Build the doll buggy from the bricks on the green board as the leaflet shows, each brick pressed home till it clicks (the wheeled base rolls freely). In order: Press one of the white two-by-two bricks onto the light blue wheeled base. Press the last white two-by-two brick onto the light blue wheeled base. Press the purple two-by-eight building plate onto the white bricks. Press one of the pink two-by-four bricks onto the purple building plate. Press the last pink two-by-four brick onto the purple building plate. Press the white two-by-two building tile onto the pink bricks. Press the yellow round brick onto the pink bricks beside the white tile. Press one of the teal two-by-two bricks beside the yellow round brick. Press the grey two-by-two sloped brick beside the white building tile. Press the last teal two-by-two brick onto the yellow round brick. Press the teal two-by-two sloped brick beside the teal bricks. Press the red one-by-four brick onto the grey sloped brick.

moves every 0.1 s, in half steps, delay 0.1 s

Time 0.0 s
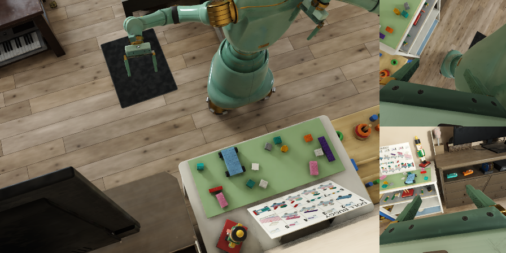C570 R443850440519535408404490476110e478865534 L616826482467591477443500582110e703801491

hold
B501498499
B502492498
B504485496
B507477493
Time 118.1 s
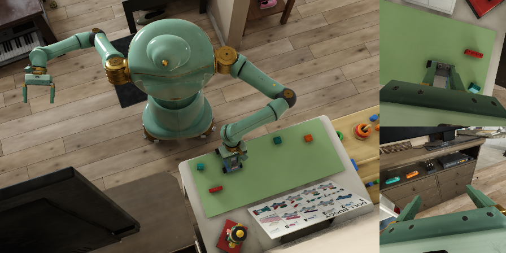C570 R317875416497535407401490499110e379872503 L545889344513591461405500468031e599844406

L503500492
L505498487
L506498483500500500500
L505498487
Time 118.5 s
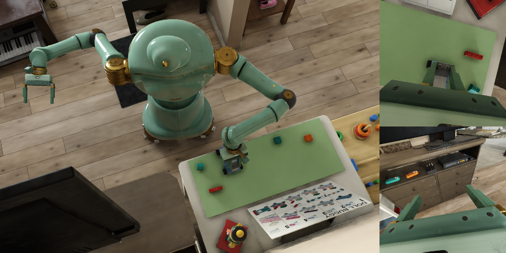C570 R317875416497536407401490499110e379872503 L546889342512592463405500468031e598844405

L503498492
L502498496
L500498498500500500512
hold
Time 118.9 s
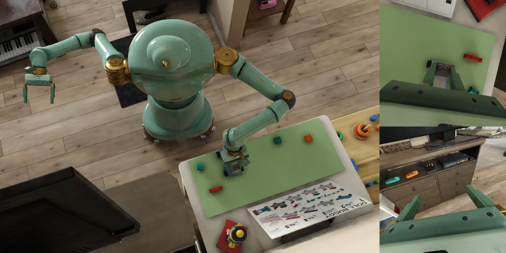C570 R317875416497536407401490499110e379872503 L547889340512592463405500468031e598844404

hold
hold
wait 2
L507472505
L517450512
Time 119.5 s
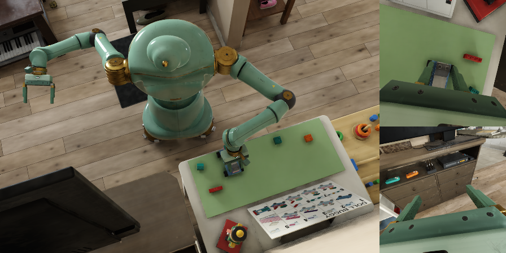C570 R317875416497536407401490499110e379872503 L547889340512592463405500468043e598844404

L544460533
L573488554500502500500
L585504561500504500500
L588512565502504500505
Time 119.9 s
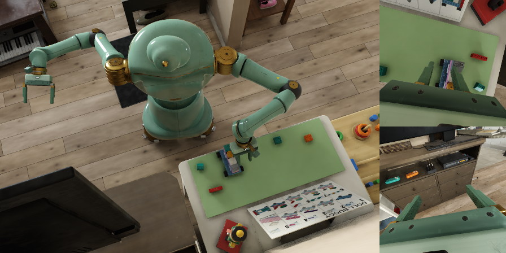C570 R317875416497535407401490499110e379872503 L559882348512592462405500469043e604841414

L586516563
L585520561502502500500
L585520561502502500500
L586520563502502502500
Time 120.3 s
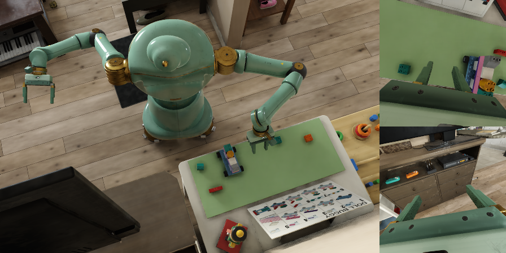C570 R317875416497535407401490499110e379872503 L577886362511592463404500471048e613843438

L586522563
L583524561502502500500
L572524552502504500500
L559526544e491504565
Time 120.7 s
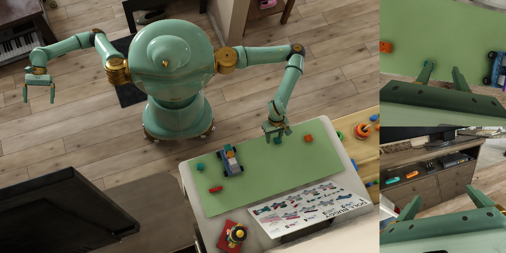C570 R317875416497535407401490499110e379872503 L596891375510593463404500473048e614842461

L535530526e494508537
L513530509e497502512
L502520502
hold
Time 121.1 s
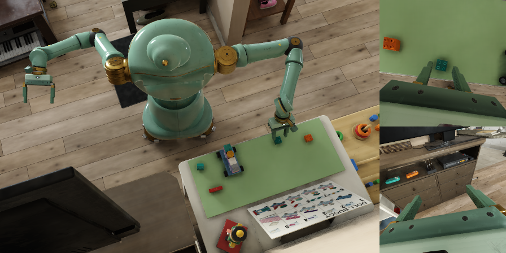C570 R317875416497536407401490499110e379872503 L602898380509593464403500474048e613843470

hold
hold
hold
L502512498
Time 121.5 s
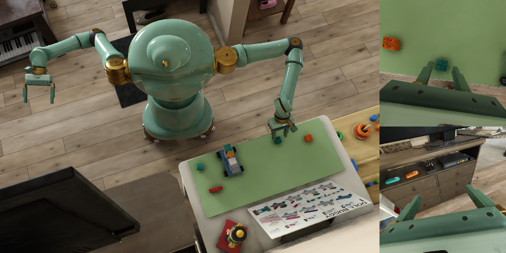C570 R317875416497536407401490499110e379872503 L602898379510593464403500474048e612843470

L502524496
L502536496500502500500
L504542498
L502534498
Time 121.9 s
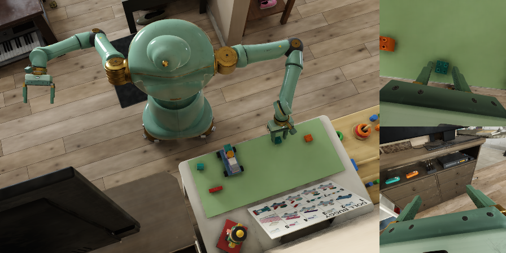C570 R317875416497536407401490499110e379872503 L602904379509593464403500475048e613843469

L500522500
hold
L500502500
hold
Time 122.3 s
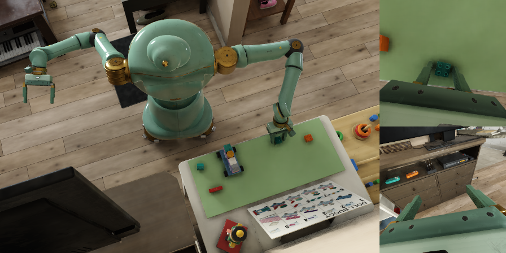C570 R317875416497535407401490499110e379872503 L603908378509593463403500475048e613843468

L500500502500500498460
L500498502500500498460
L500498500500500500460
L500500500500500500490
L500500500500500500490
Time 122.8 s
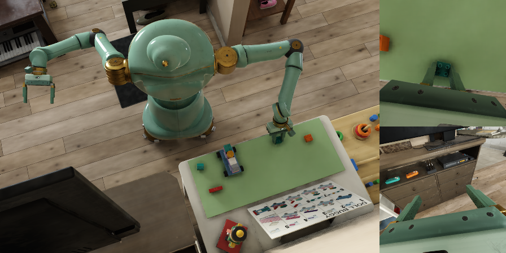C570 R317875416497536407401490499110e379872503 L603908378510593464403500475031e613843468

L500498500500500500490
L500498500
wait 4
L485476496
L469452489
L443442478500498500500
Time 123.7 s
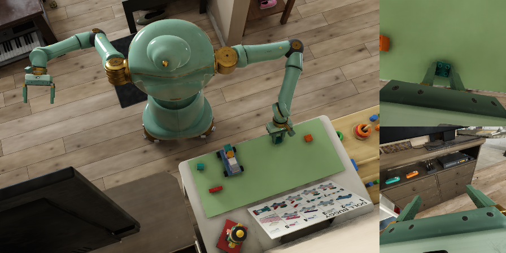C570 R318875416497536407401490499110e380872503 L601906378510593463403500475031e613843468

L420444469500496500500
L408448466
L406450466500498500500
L405450464500496502500
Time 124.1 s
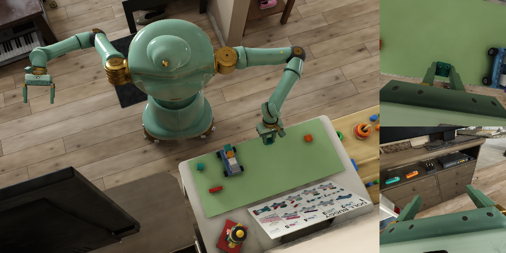C570 R317875416497536407401490499110e379872503 L586894372511592464404501473031e614843456

L405452464e488486395
L405452464500498500500
L405452464
L403458465500496500500
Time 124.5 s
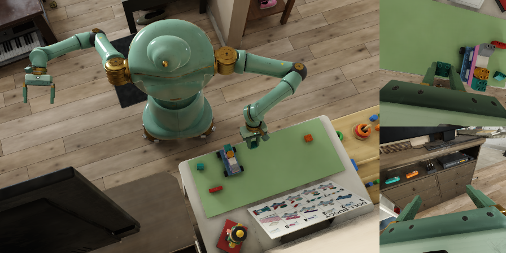C570 R318875416497536407401490499110e380872503 L565883364511593464404500471031e612840433

L408464466
L422488470
L443512478498498500500
L469530489
